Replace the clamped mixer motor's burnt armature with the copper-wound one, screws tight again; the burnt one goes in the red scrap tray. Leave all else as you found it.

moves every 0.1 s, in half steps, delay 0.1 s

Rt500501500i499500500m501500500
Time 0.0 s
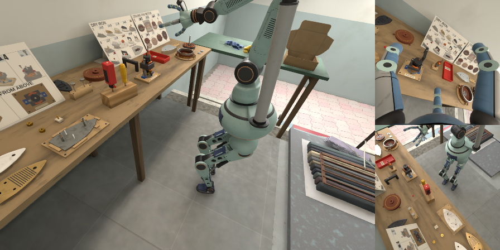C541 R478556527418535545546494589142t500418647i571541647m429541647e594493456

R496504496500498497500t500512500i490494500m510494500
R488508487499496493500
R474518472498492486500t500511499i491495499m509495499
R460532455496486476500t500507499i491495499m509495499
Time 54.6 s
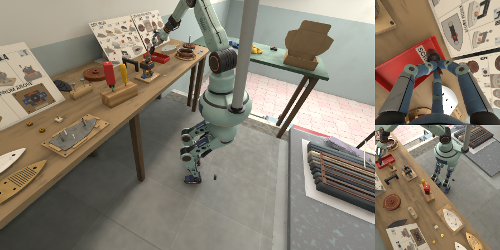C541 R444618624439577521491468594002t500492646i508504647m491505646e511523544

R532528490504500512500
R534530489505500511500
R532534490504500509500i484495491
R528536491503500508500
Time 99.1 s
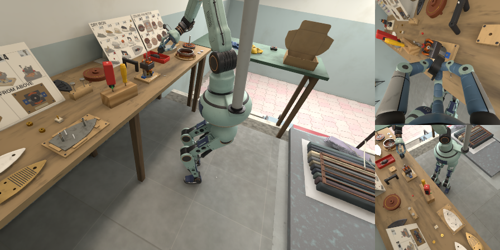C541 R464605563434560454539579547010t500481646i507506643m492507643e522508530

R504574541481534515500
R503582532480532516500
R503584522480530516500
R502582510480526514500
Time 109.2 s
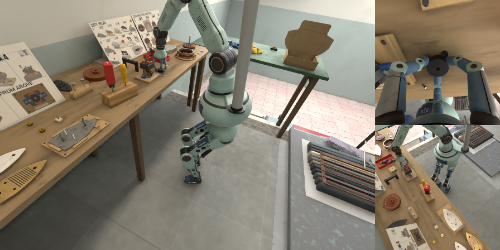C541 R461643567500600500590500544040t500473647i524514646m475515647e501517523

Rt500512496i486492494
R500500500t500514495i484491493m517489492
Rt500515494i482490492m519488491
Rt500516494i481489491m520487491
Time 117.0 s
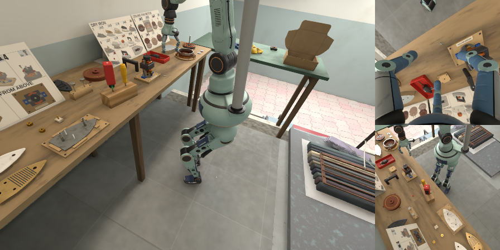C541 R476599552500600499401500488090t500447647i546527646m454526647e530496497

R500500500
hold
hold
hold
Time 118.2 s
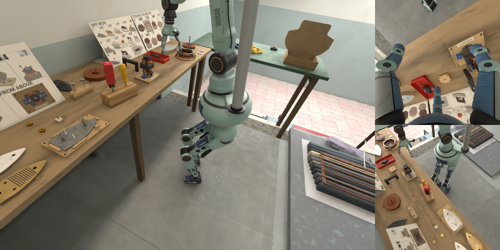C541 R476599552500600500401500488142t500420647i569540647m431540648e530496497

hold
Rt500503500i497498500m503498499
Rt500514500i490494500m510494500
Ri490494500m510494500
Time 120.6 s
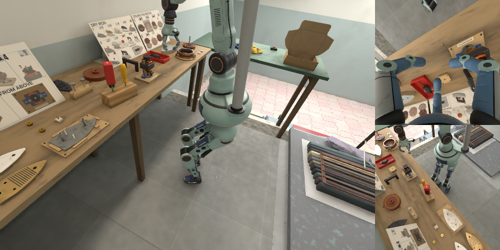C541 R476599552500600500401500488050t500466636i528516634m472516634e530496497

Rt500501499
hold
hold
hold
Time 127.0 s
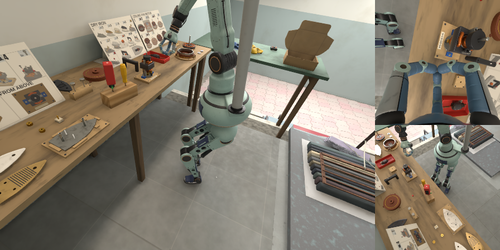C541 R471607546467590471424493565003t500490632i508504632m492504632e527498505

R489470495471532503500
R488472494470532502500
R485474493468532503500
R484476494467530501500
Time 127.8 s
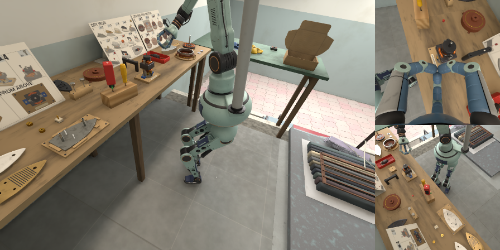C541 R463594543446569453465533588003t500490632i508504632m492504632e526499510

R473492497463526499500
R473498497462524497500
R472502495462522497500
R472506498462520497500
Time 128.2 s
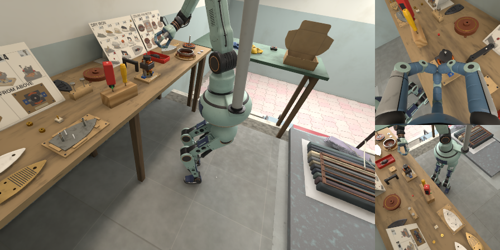C541 R458592542438558446480555581003t500490632i508504632m492504632e524501514

R474510498461518496500
R476516500458518495500
R477520499459516497500
R480524499459514494500
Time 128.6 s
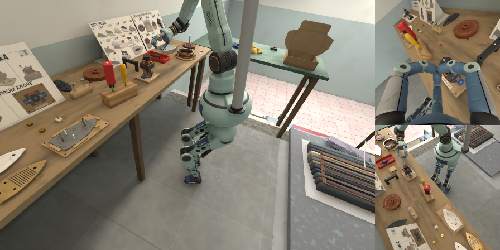C541 R452594541432542441493577563003t500490632i508504632m492504632e519506522

R483526500459514494500
R488530501457512494500
R491532501457510494500
R494530502459508494500i499498499
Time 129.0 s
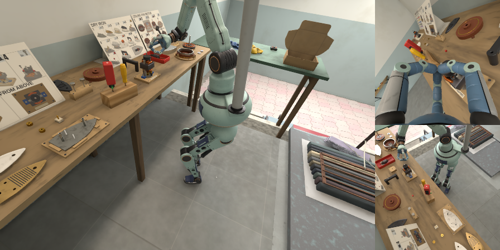C541 R448600541427524437504595532003t500490632i508504632m492504632e512516534

R496528501465506495500
R497522499473504497500
R500514500484504499500
R500506500493502500500
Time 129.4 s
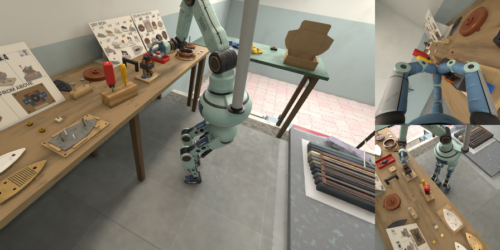C541 R446605541424511436508599508003t500490632i509504632m492504632e508523541

hold
hold
hold
hold
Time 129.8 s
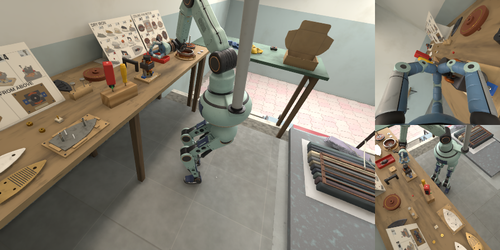C541 R446605541424510436508600506003t500490632i509504632m492504632e508523541

hold
hold
hold
R500500500502498499500
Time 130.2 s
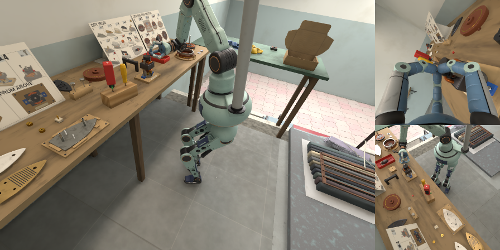C541 R446605541424510436508600506003t500490632i509504632m492504632e508523541

R500500500502494499500
R500500500501490497500
R498500501502486496500
R498500501503480498500
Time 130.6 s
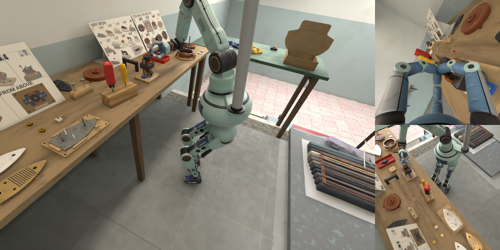C541 R447605541427511433508599507003t500490632i509504632m492504632e507524541

R500500500502478499500
R500500500502478499500
R498500501500480500500
R498500501498480501500
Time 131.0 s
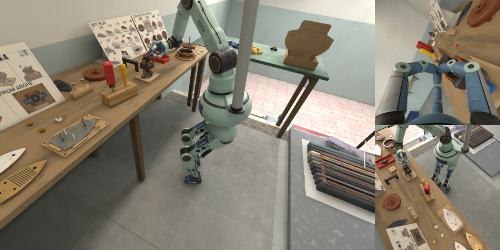C541 R447605541440514421508599511003t500490632i509504632m492504632e505527543

R498500501498478501500
R500500500497480502500
R500502500497484502500t500504497m501497498
R500500500498488501500
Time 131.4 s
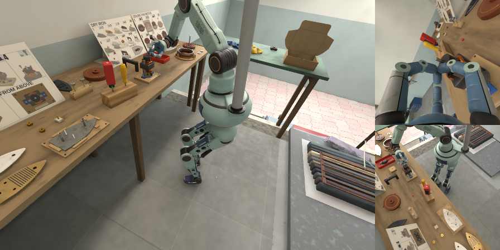C541 R447605541451512414506599510003t500490632i509504632m492504632e502531545

R500500500498492501500
hold
hold
Rm502500500
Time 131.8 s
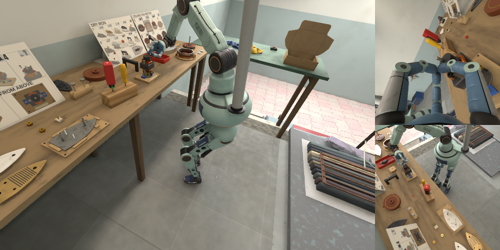C541 R447605541457510411504599510003t500490632i509504632m491503631e501534546

hold
hold
hold
hold
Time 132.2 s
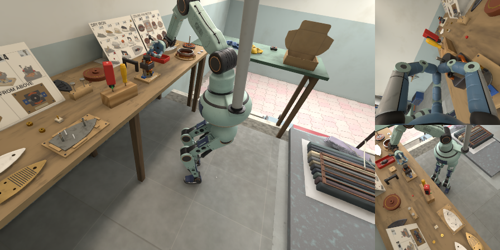C541 R447605541456510411504599509003t500491632i509504632m491504632e501534546

hold
hold
R500500500502500499500
R500502500503500498500
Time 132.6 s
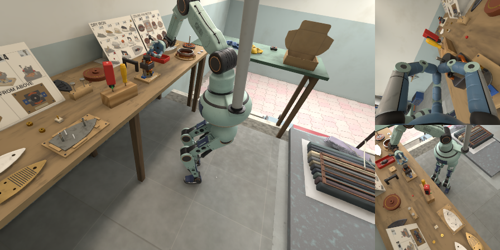C541 R447605541456510411504599509003t500491632i509504632m491504632e501534546

R500504500505500497500
R499504498508500497500
R501502497508500497500
R501502497507500495500
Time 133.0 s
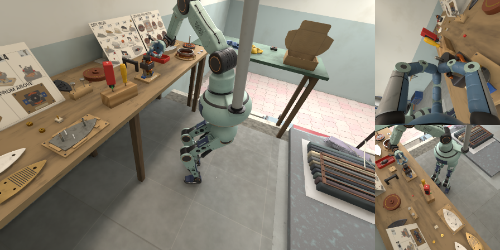C541 R447606541457515411506599513003t500491632i509504632m491504632e501532545

R500504500507500495500
R500504500508500497500
R502504499508500497500
R501508497
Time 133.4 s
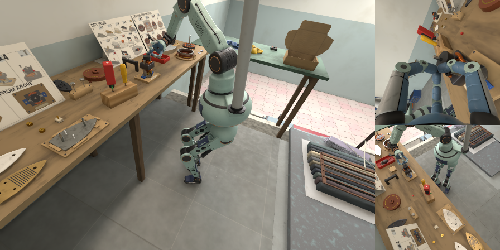C541 R447607541457520412509598518003t500491632i509504632m491504632e502530544

R499510498502500499500
R500510500
hold
hold
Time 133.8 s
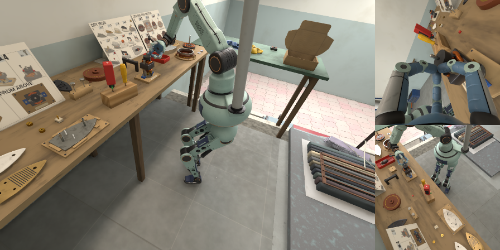C541 R447609540457523412510597520003t500491632i509504632m491504632e502530544

hold
R498502501i497498499m503500499
R498506501
R500506500
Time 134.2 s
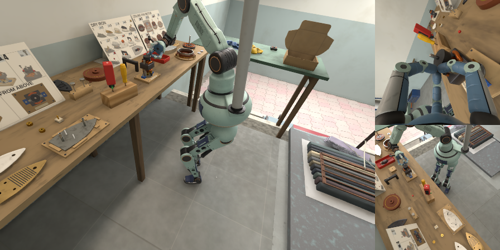C541 R447609541457523412510597520003t500491632i509504632m492504632e502531544

R500506500
hold
R500502500
hold
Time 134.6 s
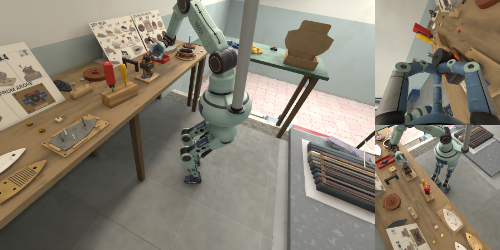C541 R447610541457523412510597520003t500490632i509504632m492504632e501531544

hold
hold
Rt500502499i498499499m501499500
Rt500499500i499500500m501500500
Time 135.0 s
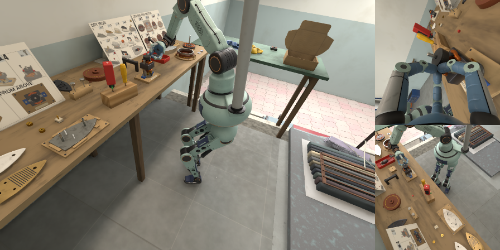C541 R447610541457523412510597520003t500490632i509504632m492504632e501531544

Rt500498500i502501500m498501500
Rt500496500i504502500m496502500
hold
hold
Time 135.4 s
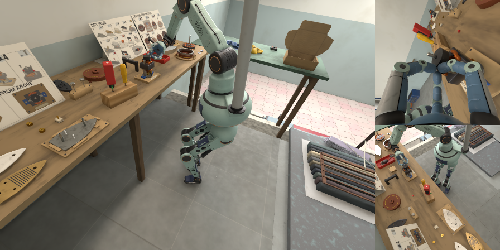C541 R447610541457523412510597520007t500488632i511505632m490505632e501531544

Rm499501500
hold
hold
hold
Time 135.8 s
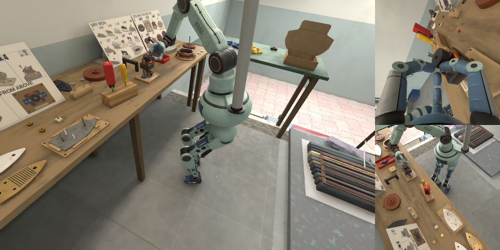C541 R447610541457523412510597520012t500486632i513506633m488507632e501531544

R502498506
R505496511
R509492516t500499500i500501500
R511486519t500494500i505504500m495503500
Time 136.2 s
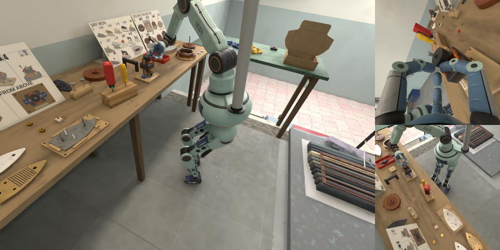C541 R448610542457523412510597520012t500486632i513506633m488507632e502531545

R513472525t500482501i515510500m484509501
R513458530502498499500t500495500i504503500m495503500
R516446533510498498500t500488501i511507501m488507501
R517440535518498495500t500490507i517510514m483510514
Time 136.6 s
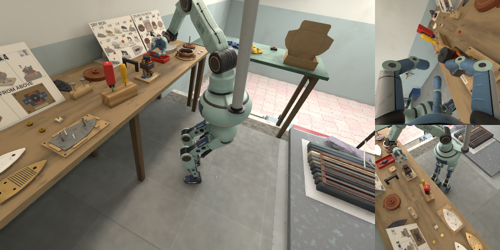C541 R451603548458525413511597522033t500475633i521512633m479512633e505529545

R516428533532498490500t500474514i522513513m478513513
R513416530546498485500t500478512
R506410515552496484500i510506503m490506503
R496412501552494484500
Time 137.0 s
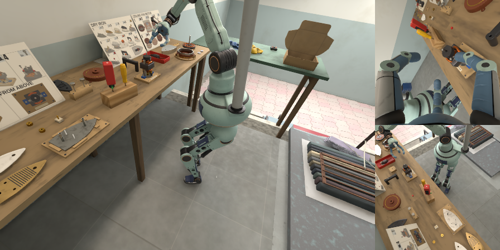C541 R454587555462551423518586548081t500451646i542524646m458524646e512517537

R481428476552492484500m497502501
R470448453551492482500t500498499
R462478439551492482500
R462508434551494482500t500499500
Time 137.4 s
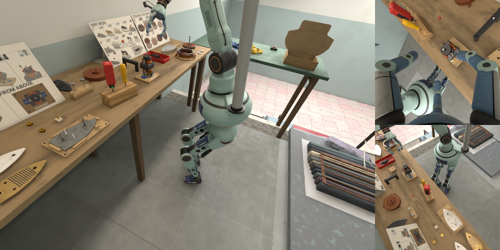C541 R450574549475581447524558578089t500448646i545526647m454526647e517505518

R466538441550492480500
R473560453550492480500
R480572468546492483500
R488574479542492483500
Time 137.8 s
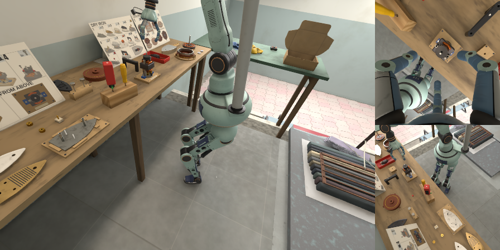C541 R443584539491598480525522594089t500447647i545526647m454527647e518501504

R494558487530494487500
R497538495519498492500
R499518498
hold
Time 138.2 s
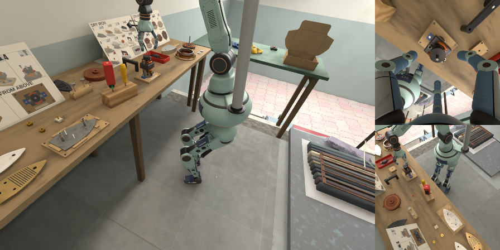C541 R442595537500600499522501597089t500447647i545526647m454527647e515502501

hold
hold
Rt500498500i502501500m498501500
Rt500491502i508505502m492504502
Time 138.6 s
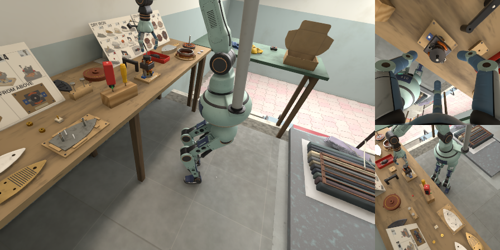C541 R442595537500600499523501597089t500447647i545526647m454527647e515502500

Rt500481502i517510502m484509502
Rt500477501i522513500m480512500
Rt500482499i518510498m482510498
Rt500489498
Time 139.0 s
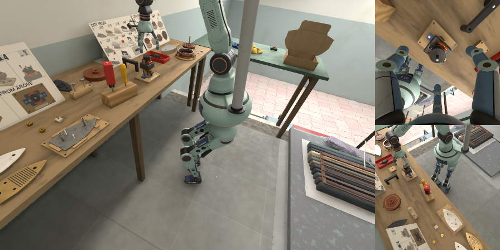C541 R442595537500600499523501597132t500426649i564537648m437537648e515502501

Rt500494498
hold
R500500500502498499500t500499500
Rt500507500i494497500m506497500
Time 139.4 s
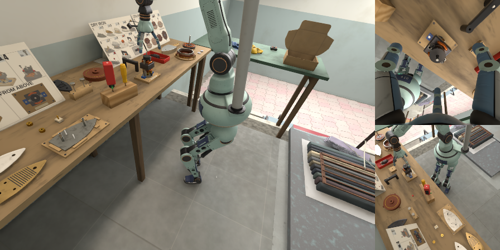C541 R442595537500600499522501597142t500417646i571541647m429541647e515502501

R500500500500500500500t500513500i490494500m511494500
Rt500512500i490494500
Rt500509500i491495500m509495500
Rt500506500i490495500m510495500
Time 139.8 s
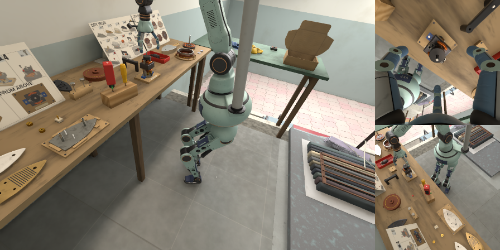C541 R442595537500600500522500598122t500431647i560534647m440534647e515502500

Rt500505500i490495500m510494500
Rt500505500i491495500m509495500
Rt500507500i491494500m509494500
Rt500508500i490494500m510494500
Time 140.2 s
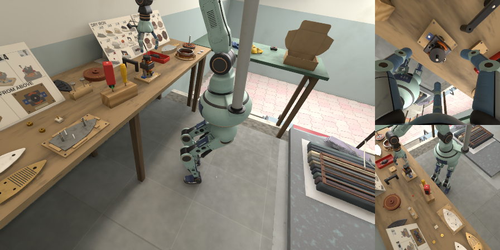C541 R442595537500600500522500598103t500437647i550529647m450529647e515502500

Rt500508500i490494500m510494500
Rt500508500i490494500m510494500
Rt500508500i496498500m504498500
Rt500508500i495497500m505498500
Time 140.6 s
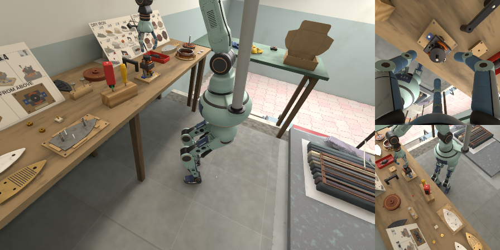C541 R442595537500600500522500598077t500448647i538522647m462522647e515502500

Rt500509500m503498500
Rt500501499i497498499m503498499
Rt500504499i492495498m508495498
Rt500501500i498499500m502499500
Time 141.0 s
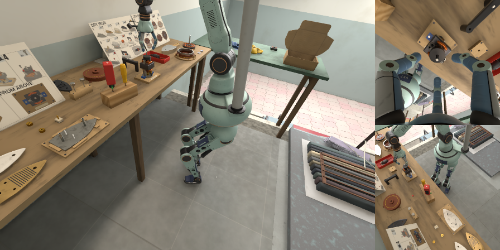C541 R442595537500600500522500598067t500454646i534519646m466519646e515502500

Rt500506499i495497499m505497499
Rt500505500i503502501m497502501
Rt500503500i499499500m501499500
Rt500501501i503502501m496502501
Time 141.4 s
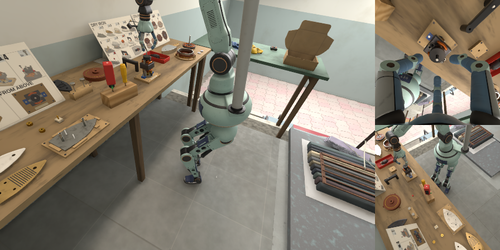C541 R442595537500600500522500598060t500459646i532518646m468518646e515502500

hold
hold
R500510500500502500500m499501500
R500520500
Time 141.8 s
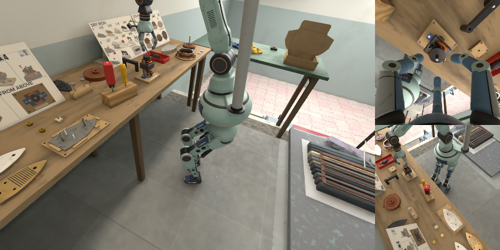C541 R442596537500600500523500597063t500460647i534519647m465520647e515502501

R499534498500504500500
R499544498500506500500t500504500i497499500m503498500
R499544498t500505499i494497499m506497499
R500538500t500504500i498499500m503498500
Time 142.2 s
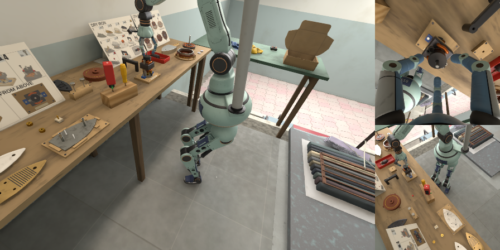C541 R442604537500600500525500597058t500463647i532519647m468519647e512504502

R500530500t500506499i492495498m508496498
R500522500t500500501i501500500m499500500
R500512500501500502500t500499500
Rm497502501
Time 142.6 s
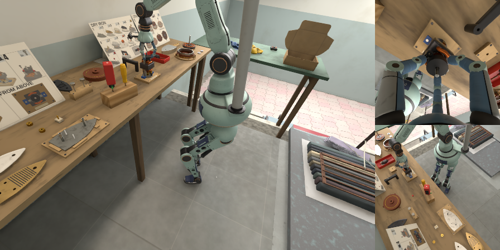C541 R442610537500600500525500597052t500465647i529517646m470517646e510505502

hold
Rt500505500i496498500m504498500
Rt500505500i496498500
Rt500505500
